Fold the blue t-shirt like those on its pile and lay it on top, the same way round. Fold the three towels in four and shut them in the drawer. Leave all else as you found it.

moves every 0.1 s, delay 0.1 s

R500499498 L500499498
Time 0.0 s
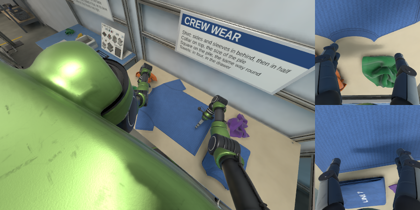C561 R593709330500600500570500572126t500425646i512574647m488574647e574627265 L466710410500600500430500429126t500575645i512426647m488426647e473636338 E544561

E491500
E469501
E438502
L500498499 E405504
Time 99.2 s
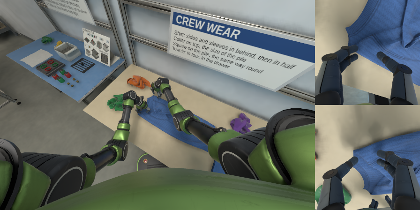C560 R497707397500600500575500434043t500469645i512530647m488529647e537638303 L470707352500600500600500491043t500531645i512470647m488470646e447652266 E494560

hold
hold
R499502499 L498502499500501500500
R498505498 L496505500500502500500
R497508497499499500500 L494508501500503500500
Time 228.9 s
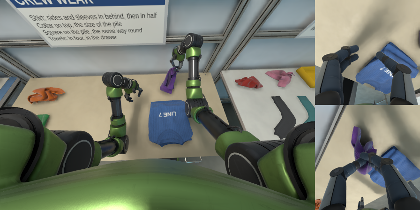C563 R534641397500600500574500433000t500489641i512492642m488505646e552627310 L462655344500600500584500554040t500529646i512472646m488471646e447653267 E503563

R500477499e500478500 L500477499e500478501
R500471498e500473501 L500472498e500474503
R500467498e500471502 L500468499e500472505
R500467499e500471502 L500467499e500472505
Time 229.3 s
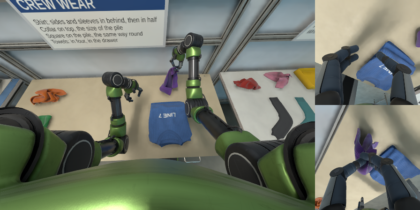C563 R534640397500600500574500433000t500489641i512492642m488505646e552627310 L462654344500600500584500554040t500529646i512472646m488471646e447653267 E503563

R500469499e500471502 L500469499e500472504
R500471499e500472501 L500471499e500472502
R500473499e500472500 L500473499e500472500
R500473499e500472500 L500473499e500472500
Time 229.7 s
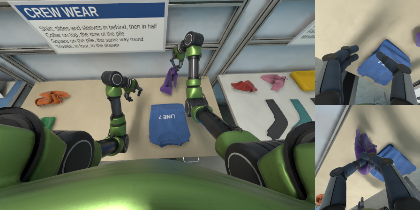C563 R534639397500600500574500433000t500489641i512492642m488505646e552627310 L462653344500600500584500554040t500529646i512472646m488471646e447653268 E503563

R500472499e500472500 L500473499e500472501
R500471498e500472501 L500471499e500472502
R500472498e500472501 L501472499e500472501
R501472499e500472501 L501472499e500472501
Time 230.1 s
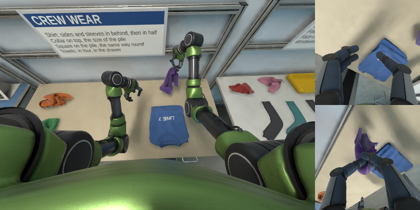C563 R534639397500600500574500433000t500489641i512492642m488505646e552627310 L462653344500600500584500554040t500529646i512472646m488471646e447653268 E503563

R501472499e500472501 L501472498e500472501
R501471499e500472501 L500472498e500473501
R500471499e500472501 L500472498e500473501
R500473499e500473500 L500473499e500473501
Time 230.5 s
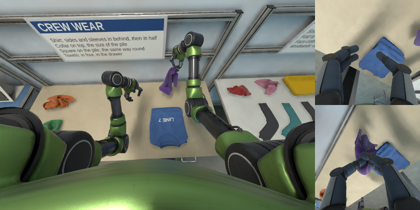C563 R534639397500600500574500433000t500489641i512492642m488505646e552627310 L462653344500600500584500554040t500529646i512472646m488471646e447653268 E503563

R500473499e500473500 L500473499e500473501
R500473498e500473500 L500473499e500473501
R500472498e500473500 L500473499e500473501
R500473498e500473500 L500474499e500473501
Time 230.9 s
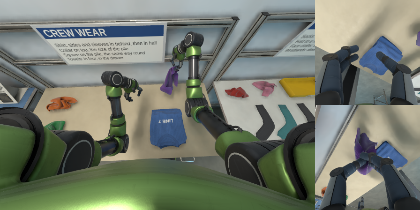C563 R534639397500600500574500433000t500489641i512492642m488505646e552627310 L462653344500600500584500554040t500529646i512472646m488471646e447653268 E503563

R500475499e500474500 L500476499e500473499
R500480499e500476499 L500481499e500475497
R500486499e500483499 L500487499e500482497
hold
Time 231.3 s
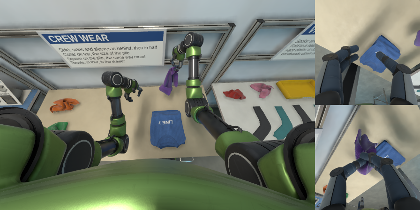C563 R534640397500600500574500433000t500489641i512492642m488505646e552627310 L462654344500600500584500554040t500529646i512472646m488471646e447653268 E503563

hold
hold
hold
hold
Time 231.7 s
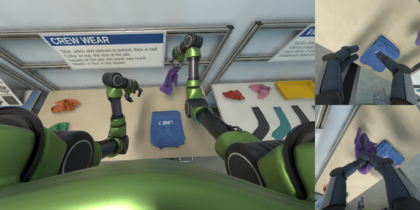C563 R534641397500600500574500433000t500489641i512492642m488505646e552627310 L462655344500600500584500554040t500529646i512472646m488471646e447653267 E503563

L501498498
hold
hold
hold
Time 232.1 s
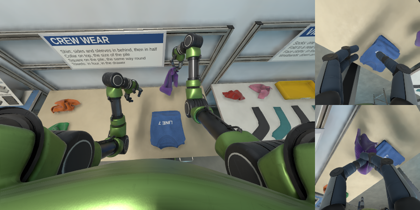C563 R534641397500600500574500433000t500489641i512492642m488505646e552627310 L462655344500600500584500554040t500529646i512472646m488471646e447653267 E503563

hold
hold
hold
hold
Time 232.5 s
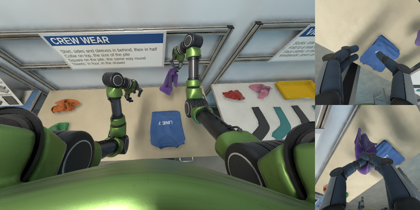C563 R534641397500600500574500433000t500489641i512492642m488505646e552627310 L462655344500600500584500554040t500529646i512472646m488471646e447653267 E503563

hold
B500501500
B498504500
B494509501
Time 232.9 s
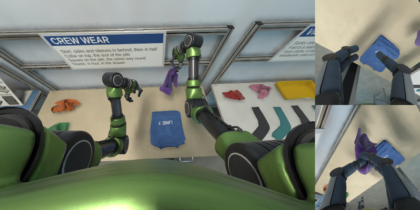C563 R534641397500600500574500433000t500489641i512492642m488505646e552627310 L462655344500600500584500554040t500529646i512472646m488471646e447653267 E503563

L498499498 B489515502
R497498496 B485522503
B482528504
B478533504
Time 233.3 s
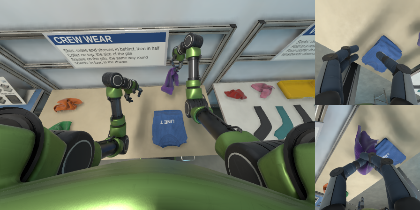C563 R533641396500600499574500433000t500489641i512492642m488505646e550627308 L461655343499600500584501554040t500529646i512472646m488471646e445653265 E503563

B475538505
B472543505
B469547506
B466551506
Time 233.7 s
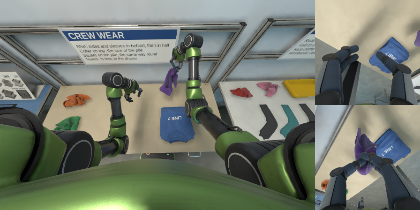C563 R534641396500600500574500433000t500489641i512492642m488505646e552627309 L462655344500600500584500554040t500529646i512472646m488471646e446653266 E503563

B464554507
B463556507
B462557507
B461558507
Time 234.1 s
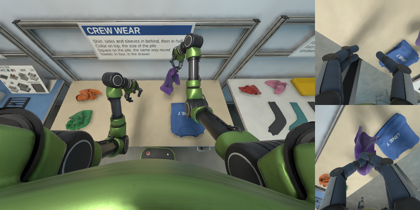C563 R534641396500600500574500433000t500489641i512492642m488505646e552627309 L462655344500600500584500554040t500529646i512472646m488471646e446653267 E503563

B461559507
B461558507
B462557507
B463555507
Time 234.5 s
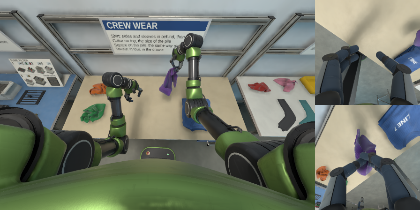C563 R534641397500600500574500433000t500490641i512492642m488505646e552627310 L462655344500600500584500554040t500529646i512472646m488471646e447653267 E503563

B465553507
B467550507
B469546506
B472542505
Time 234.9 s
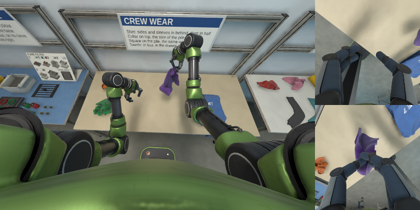C563 R534641397500600500574499433000t500490641i512492642m488505646e553627310 L462655344500600500584500554040t500529646i512472646m488471646e447653267 E503563

B476537504
B479532504
B483526503
B487520503
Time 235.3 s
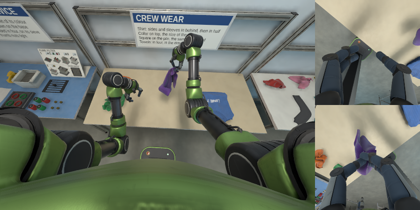C563 R535641397500600500574499433000t500490641i512492642m488505646e552627310 L463655344500600500584500554040t500529646i512472646m488471646e446653267 E503563

B491514502
B495507501
hold
hold
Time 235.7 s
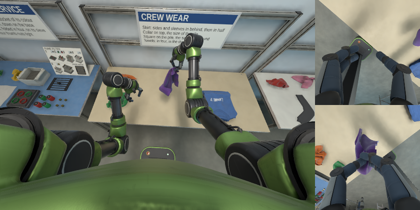C563 R535641397500600500574499433000t500490641i512492642m488505646e554627310 L463655344500600500584500554040t500529646i512472646m488471646e448653268 E503563

hold
hold
hold
hold
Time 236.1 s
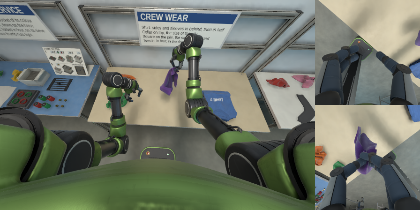C563 R534641397500600499574500433000t500490641i512492642m488505646e551627309 L462655344500600500584500554040t500529646i512472646m488471646e446653267 E503563

hold
R500499499
hold
hold
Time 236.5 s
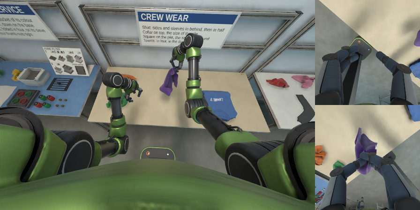C563 R534641397500600500574500433000t500490641i512492642m488505646e553627310 L462655344500600500584500554040t500529646i512472646m488471646e447653267 E503563

hold
hold
hold
hold
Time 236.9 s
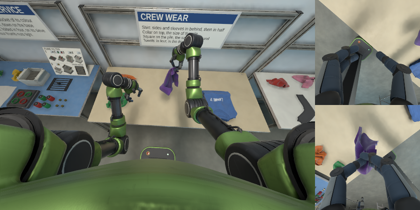C563 R534641397500600500574500433000t500490641i512492642m488505646e552627310 L462655344500600500584500554040t500529646i512472646m488471646e446653267 E503563

hold
hold
hold
hold
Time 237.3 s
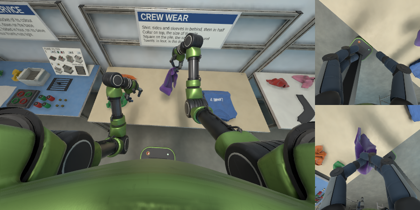C563 R534641397500600500574500433000t500490641i512492642m488505646e552627310 L462655344500600500584500554040t500529646i512472646m488471646e447653267 E503563

hold
hold
hold
hold
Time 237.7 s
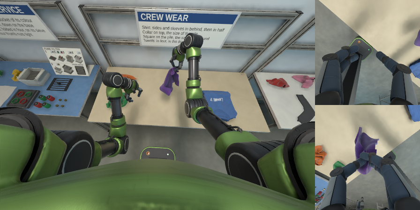C563 R534641397500600500574500433000t500490641i512492642m488505646e552627310 L462655344500600500584500554040t500529646i512472646m488471646e447653267 E503563

hold
hold
hold
hold
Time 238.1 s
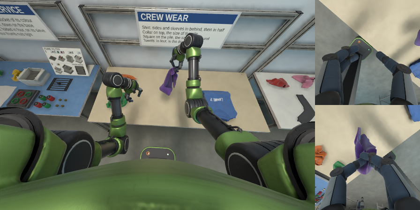C563 R534641397500600500574500433000t500490641i512492642m488505646e552627310 L462655344500600500584500554040t500529646i512472646m488471646e447653267 E503563

hold
hold
hold
hold
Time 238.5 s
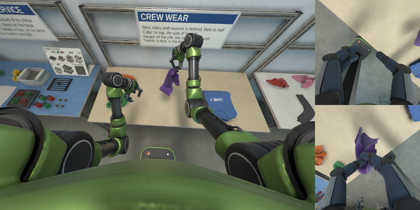C563 R534641397500600500574500433000t500490641i512492642m488505646e552627310 L462655344500600500584500554040t500529646i512472646m488471646e447653267 E503563

hold
hold
hold
hold
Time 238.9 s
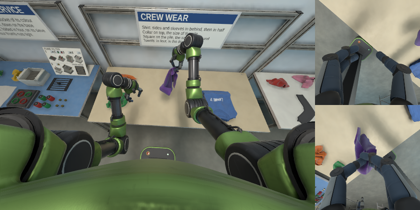C563 R534641397500600500574500433000t500490641i512492642m488505646e552627310 L462655344500600500584500554040t500529646i512472646m488471646e447653267 E503563

hold
hold
hold
hold
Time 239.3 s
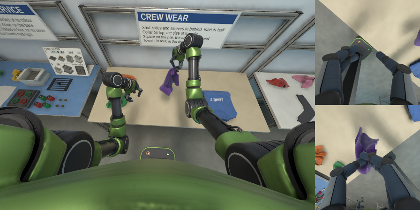C563 R534641397500600500574500433000t500490641i512492642m488505646e552627310 L462655344500600500584500554040t500529646i512472646m488471646e447653267 E503563

hold
hold
hold
hold
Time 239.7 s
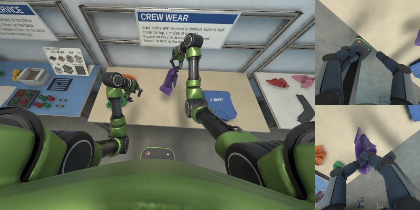C563 R534641397500600500574500433000t500490641i512492642m488505646e552627310 L462655344500600500584500554040t500529646i512472646m488471646e447653267 E503563

hold
hold
hold
hold
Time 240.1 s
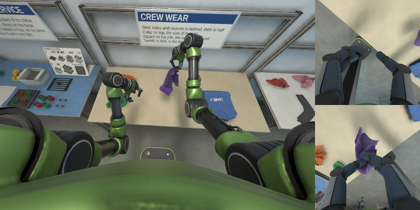C563 R534641397500600500574500433000t500490641i512492642m488505646e552627310 L462655344500600500584500554040t500529646i512472646m488471646e447653267 E503563

hold
hold
hold
R494498497500499500500 L496499501
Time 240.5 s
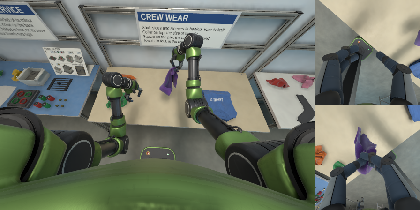C563 R534641397500600500574500433000t500490641i512492642m488505646e552627310 L462655344500600500584500554040t500529646i512472646m488471646e447653267 E503563

R488497496500498500500 L492499503
R481496495500497500500 L488499505500499500500
R478495494500497500500 L486499507
R475495494500496500500 L484499508
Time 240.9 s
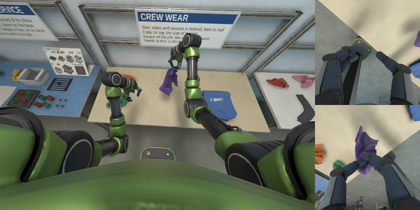C563 R531640396500600499576499434000t500490641i512492642m488505646e551627310 L460655345500600500584500555040t500529646i512472646m488471646e446653268 E503563

R473495493500496500500 L484498509500499500500
R472495493500496500500 L482498509
R471495492501496500500m500475485 L482498509500499500500
R469494492501495501500 L480499509500499500500
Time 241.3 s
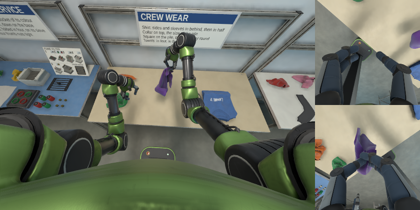C563 R522639394500600499578499438000t500490641i512492642m488505646e547627310 L455654348500600500583500556040t500529646i512472646m488471646e445652271 E503563

R467494492500495501500 L480498510
R466493492500495501500 L479498511501498500500
R466493492500495500500 L479498511
R466493492500494500500 L479498511
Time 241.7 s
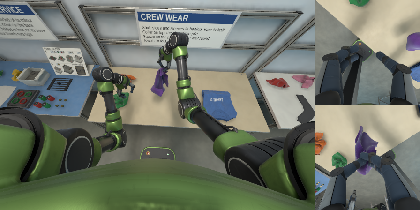C563 R512637392500600500582500442000t500490641i512492642m488505646e542626310 L448654352500600500582500557040t500529646i512472646m488471646e443651274 E503563

R466493491500494500500 L479499511500499500500
R467494491500494500500 L479499511
R467494491501495501500 L479498511500498501500
R468494492501495501500 L480498510
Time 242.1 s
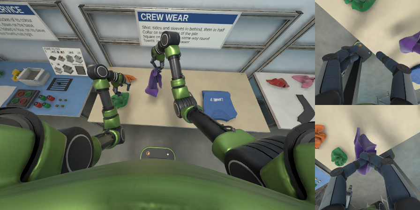C563 R500635390501600500585499448000t500490641i512492642m488505646e537624310 L441654356501600500582500558040t500529646i512472646m488471646e440650278 E503563

R469494492500495501500 L481498510
R471494492500495500500 L482498509500499500500
R472494493500496500500 L483498509500499500500
R474495493500496500500 L484498508
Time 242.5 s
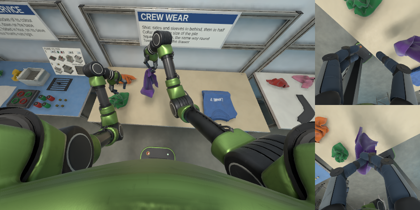C563 R490634388500600500588500452000t500490641i512492642m488505646e532622310 L434654360500600500581500559040t500529646i512472646m488471646e438648282 E503563

R476495493500496500500 L486498507500499500500
R478495494501496501500 L487498506
R482496494501497501500 L488498506
R488497496
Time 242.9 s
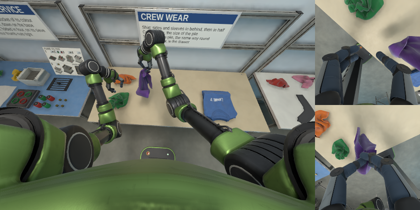C563 R481632386500600500590500456000t500490641i512492642m488505646e527620310 L429653363500600500580500560040t500529646i512472646m488471646e436647284 E503563

R494498497500499500500 L497499501
hold
hold
hold
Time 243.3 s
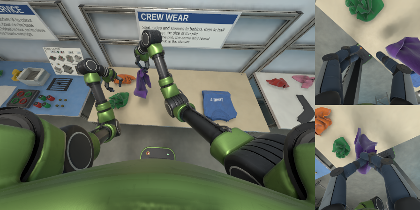C563 R478632385500600500591500458000t500490641i512492642m488505646e526619310 L427653364500600500580500560040t500529646i512472646m488471646e435646286 E503563

hold
hold
R503498498 L502499499
hold
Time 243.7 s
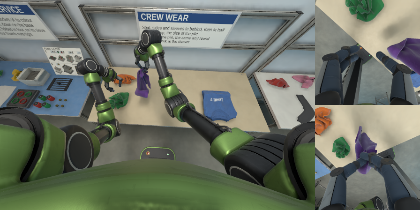C563 R478632385500600500591500458000t500490641i512492642m488505646e526619310 L427653364500600500580500560040t500529646i512472646m488471646e435646286 E503563

hold
hold
hold
hold
